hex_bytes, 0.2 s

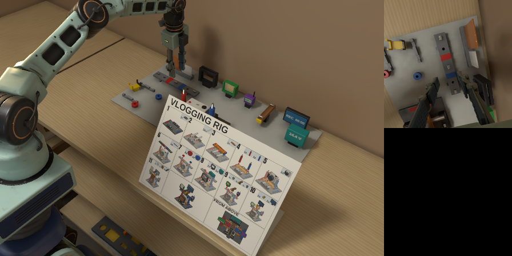R -20 805 1194, 7 100 6, 60 -9 79, 49. Base. Camera 912, 3 69 73, 100 -5 0

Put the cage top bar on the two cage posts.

87E8409647F580F802A47800800800
